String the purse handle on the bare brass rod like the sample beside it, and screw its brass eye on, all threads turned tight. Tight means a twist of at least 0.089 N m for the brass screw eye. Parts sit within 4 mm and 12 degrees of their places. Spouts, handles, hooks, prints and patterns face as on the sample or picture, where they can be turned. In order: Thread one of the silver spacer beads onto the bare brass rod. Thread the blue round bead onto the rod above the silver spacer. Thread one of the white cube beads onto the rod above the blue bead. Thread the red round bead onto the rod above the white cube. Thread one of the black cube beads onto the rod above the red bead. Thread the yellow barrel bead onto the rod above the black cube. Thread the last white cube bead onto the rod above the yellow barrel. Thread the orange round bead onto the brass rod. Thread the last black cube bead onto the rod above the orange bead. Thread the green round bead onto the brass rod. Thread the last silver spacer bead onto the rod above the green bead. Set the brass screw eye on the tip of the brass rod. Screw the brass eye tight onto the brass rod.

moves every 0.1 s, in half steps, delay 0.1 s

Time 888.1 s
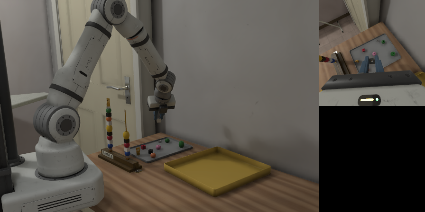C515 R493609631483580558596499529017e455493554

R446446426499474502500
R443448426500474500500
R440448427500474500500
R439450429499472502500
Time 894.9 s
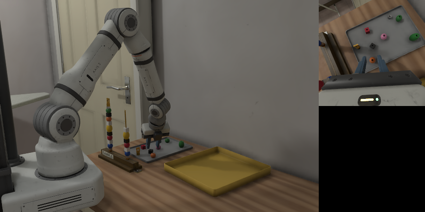C515 R489641625485587547596500529033e468507568

hold
hold
R500500500498500499500
hold
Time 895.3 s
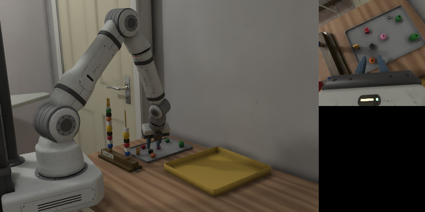C515 R489641625485587548596500529033e468507569

hold
R498510499
R498524499
R498536499
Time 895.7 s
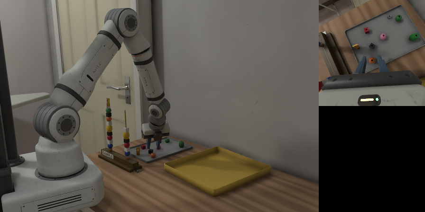C515 R489643625486587547596500529033e469508570

R500538500
R500534500
R500526500
R500514500
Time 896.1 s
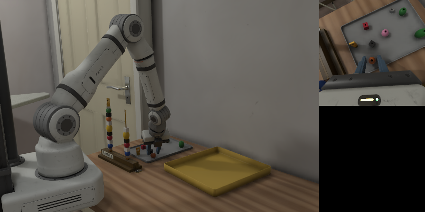C515 R489650625486587547596500529033e472513573

R500504500
hold
R500500500500500500486
hold
hold
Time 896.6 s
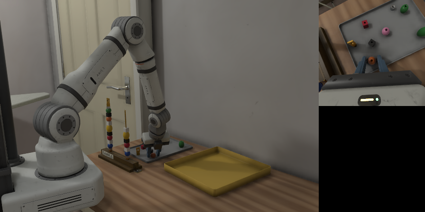C515 R489651625486587547596500529033e472514573

hold
hold
hold
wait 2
R498482499
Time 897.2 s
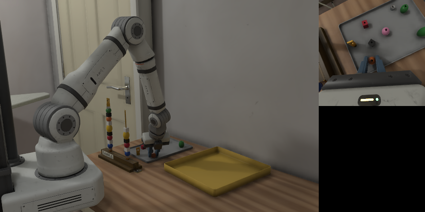C515 R489651625486587547596500529022e472514573

R499462497
R496440488500496500500
R492428476500492500500
R488416461500488500500
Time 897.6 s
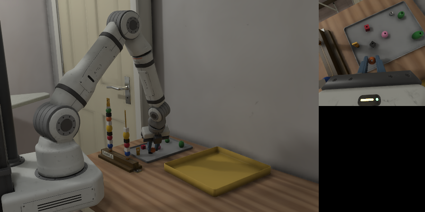C515 R489641622485587547595500531022e467506567

R484408451500486500500
R480406446502484501500
R477406444499482502500
R473406446499480502500
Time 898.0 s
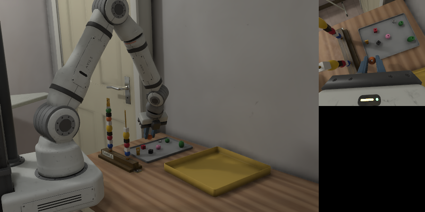C515 R485624613481587546592499540022e460496557

R470406451499480502500
R463408454500478500500
R457408460500478500500
R446412469499478502500
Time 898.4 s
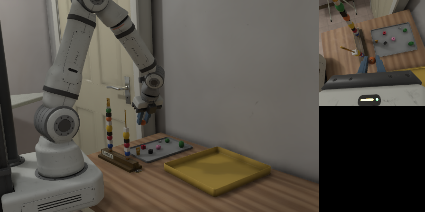C515 R479605603475587542585499553022e446486542

R441422480499480502500
R446442491499482502500
R458462499502488501500
R477480502502494501500
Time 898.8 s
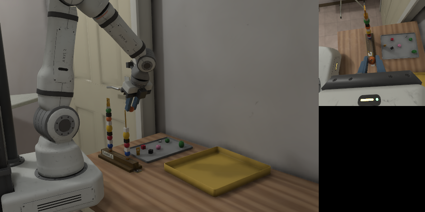C515 R467590599469587538577500564022e430480531

hold
hold
hold
hold
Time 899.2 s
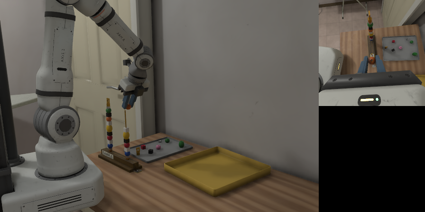C515 R466589599468587538576500565022e429480530

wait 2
R498500503
R494502506
R493502507
R493502507
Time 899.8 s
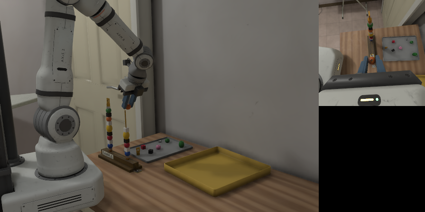C515 R465589600468587538576500565022e429480531

R492500509
R490500508
R490502508
R492502509
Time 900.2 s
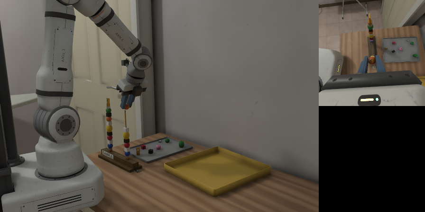C515 R463589602468587538576500565022e428480531

R494504508
R497506505
R496510502
R497512501
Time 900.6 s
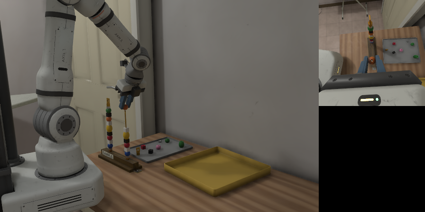C515 R462591603468587538576500564022e429480532

R500512500
R501512498
R500508500
R500504500
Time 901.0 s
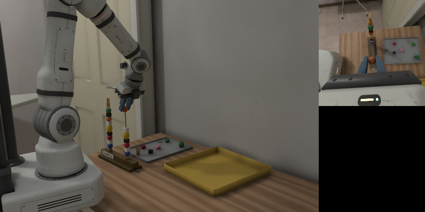C515 R462593603468587538576500565022e430481533

hold
hold
hold
R500516500
R500534500
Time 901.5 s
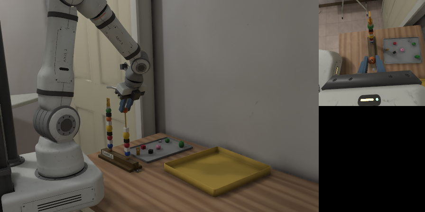C515 R462593603468587538576500564022e430481533

R500556500
R500566500
R500560500
R500542500498500499512
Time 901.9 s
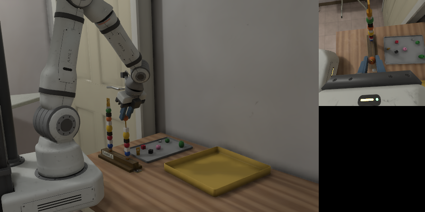C515 R462603603468587538576500565022e436483539

R498520499
R498506499
hold
hold
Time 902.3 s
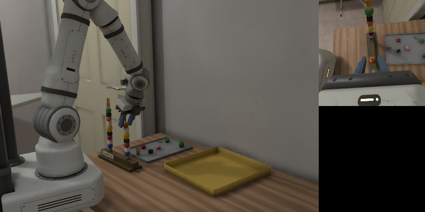C515 R462609603468587537576500565034e440484542

hold
R510496488
R524492475
R532490466
R533494469
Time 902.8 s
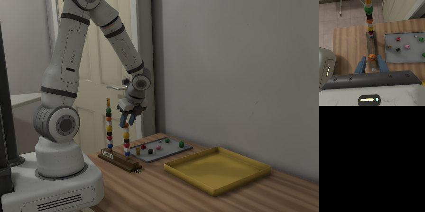C515 R464608601468587537576500564034e440484541

R536508485500498500500
R541524503500496500493
R541536522500496500500
R534540532500494500500
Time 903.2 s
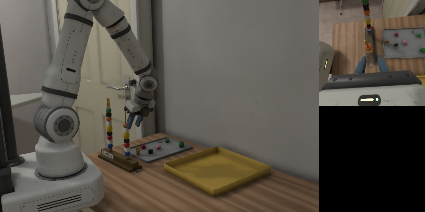C515 R472610598468587537575500566034e445485542

R527546549500488500500
R526554563500480500500
R522560575500474500500
R520560578500472500500
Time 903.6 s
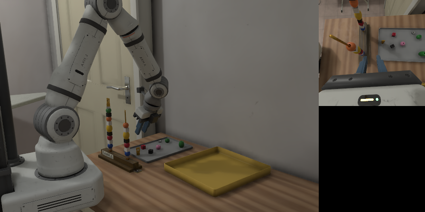C515 R478619607464587534569500572027e457493553

R519558580502470501500
R519558580502470501500
R518556579503470499500
R514552574501472498500
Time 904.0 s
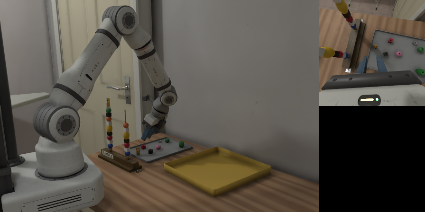C515 R483633625456587525550501586027e469511573

R511542560501476498500
R508530542500484500500
R504514519502492501500
R501504506
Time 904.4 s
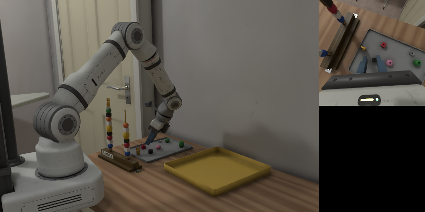C515 R485641637453587518537501593027e471520581

hold
R500498500
hold
hold
hold
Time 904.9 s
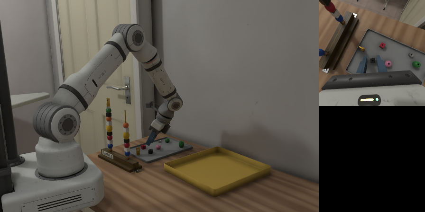C515 R485641637453586518536500593027e471520581

R500510500500502500500
R499524502500504500500
R499536502
R500538500500502500500
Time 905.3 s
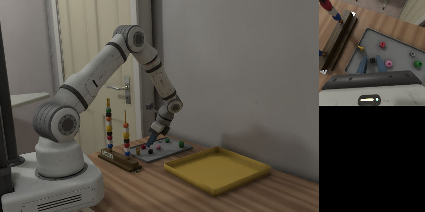C515 R485644637453586519538500592027e472522582

R500534500
R500526500
hold
hold
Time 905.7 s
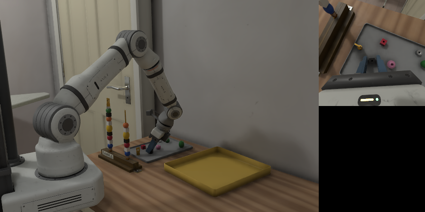C515 R485651637453586519539500592027e474526584

hold
R500500500500500500486
hold
hold
hold
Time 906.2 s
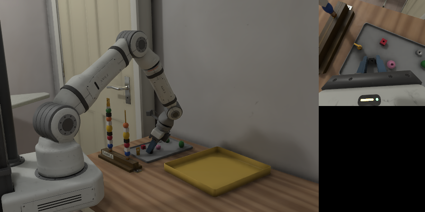C515 R485651637454586519539500592021e474526584

hold
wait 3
R498482499
R498464499
R499446497
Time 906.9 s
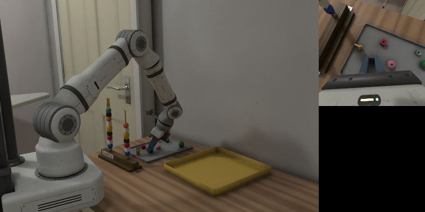C515 R485648637454586520539500592016e473524583

R499438494500504500500
R496428481500510500500
R491420463500514500500
R490414450500518500500
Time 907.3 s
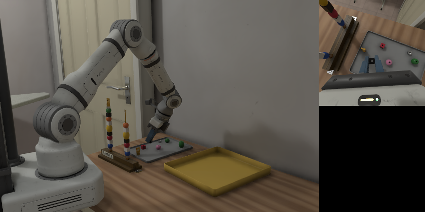C515 R484633633455587522544500590016e468513575

R487414443500520500500
R485414442500522500500
R484414441497522501500
R480414439497522501500
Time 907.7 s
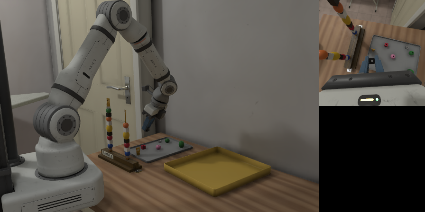C515 R482618623459587529556499583016e462501564

R478416440499522502500
R473416439500522500500
R468420440500522500500
R458426444500520500500
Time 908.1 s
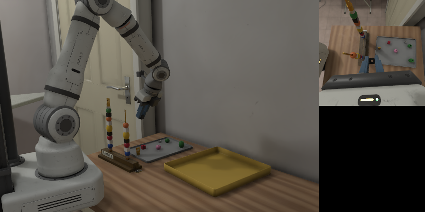C515 R476599609465587535570499571016e444485543

R453438447499516502500
R453458462499510502500
R461478476499506502500
R478492490
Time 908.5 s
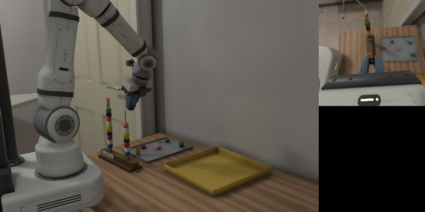C515 R467589600468587538576500565016e430480531

R492498497500500500500
R500498500
hold
hold
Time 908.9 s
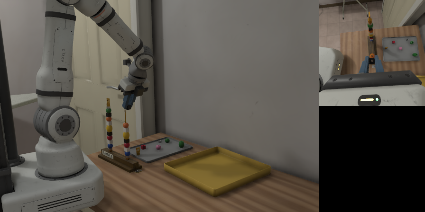C515 R465589600468587538576500565016e429480531

hold
hold
R502500497
R506500494
R507500493
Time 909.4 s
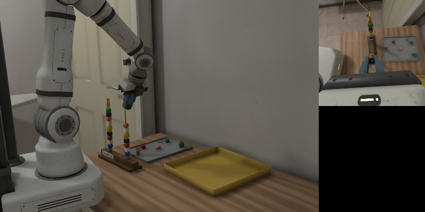C515 R466589599468587538576500565016e429480530

R506500494
R503500495
hold
hold
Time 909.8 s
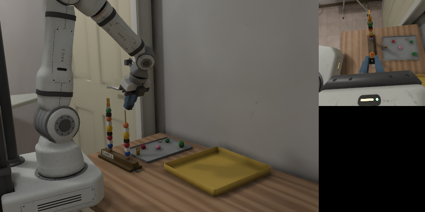C515 R467589599468587538576500565016e429480530

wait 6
R499500502
R494500506
R493500507
R492500509
R492502509
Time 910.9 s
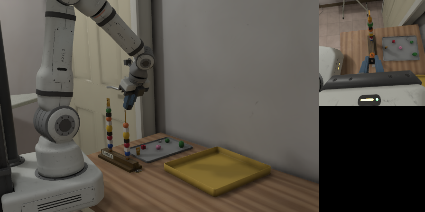C515 R466589600468587538576500565016e429480531

R492502509
R493502507
R493500507
R491500506
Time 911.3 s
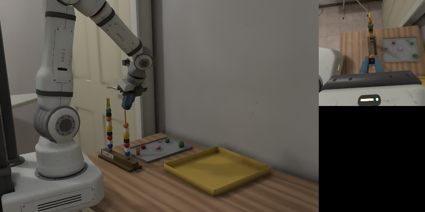C515 R464589601468587538576500565016e429480531

R490500508
R492502509
R493502507
R496504507
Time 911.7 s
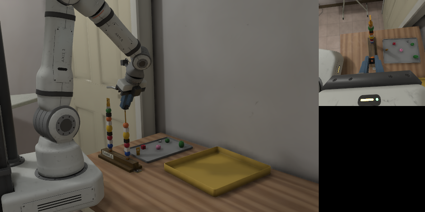C515 R463590603468587538576500565016e429480531

R495506504
R496510502
R500512500
R500512500
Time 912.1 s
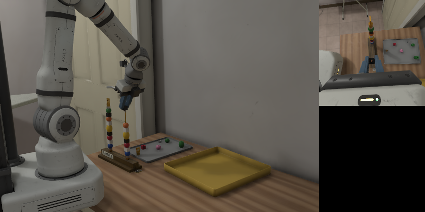C515 R462591604468587538576500565016e429480532

R500512500
R500508500
hold
hold
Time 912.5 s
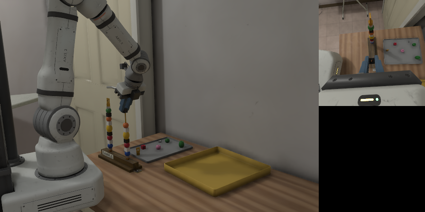C515 R462593604467587538576500565016e430481533

R500500500
hold
R500506500
R500516500
R500530500
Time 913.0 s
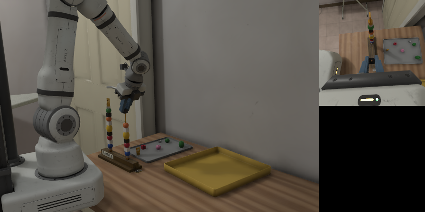C515 R462595604468587538576500565016e431481534

R500542500
R500544500
R500534500
R500520500500500500512
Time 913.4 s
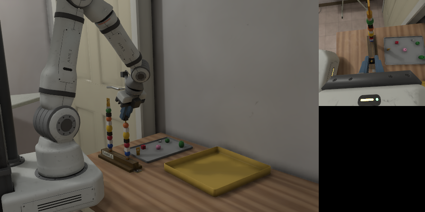C515 R462602604467587538576500565016e435482538

hold
R500502500
hold
hold
hold
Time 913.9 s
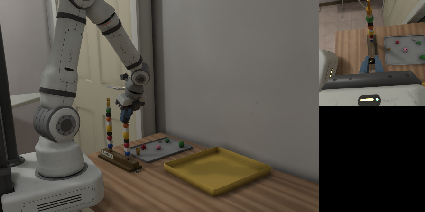C515 R462604604467587538576500565016e437483540

hold
hold
hold
hold
R512496486
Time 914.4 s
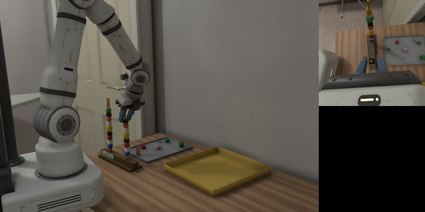C515 R462604604467587538576500565028e437483539

R523492472
R530490465
R533490472
R538492497500504500500
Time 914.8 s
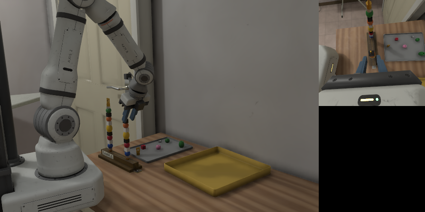C515 R467602599467586538576500565028e437482537

R543494521500506500505
R538498537500506500500
R533502544502506501500
R531516554502506501500
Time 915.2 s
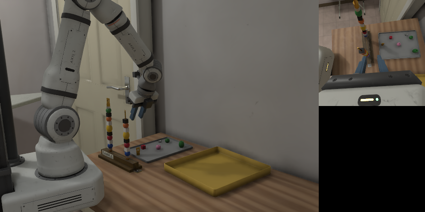C515 R475601604469586540579500562033e443484541

R536530569502506501500
R539542583502506501500
R540548589502506501500
R540552589503506499500
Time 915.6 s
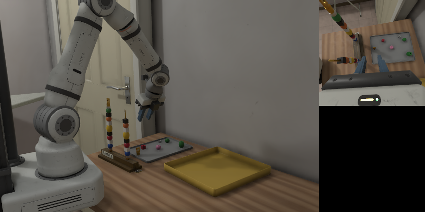C515 R483609620469586542581501559033e453491553

R540554589503506499500
R540554589502506501500
R539554590502506501500
R539556590503506499500
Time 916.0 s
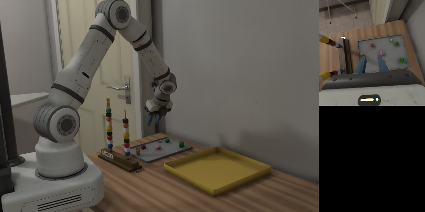C515 R491620638470585543583501555033e463503567

R539556590503508499500
R540556589503508499500
R540554589503506499500
R538554587503506499500
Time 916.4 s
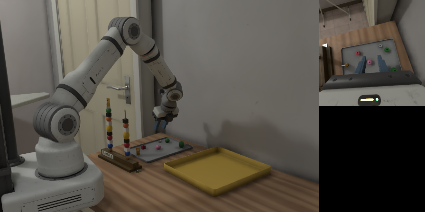C515 R499632657472584546586500552033e470518580

R535550581
R527540564502504501500
R519528544502504501500
R511512524
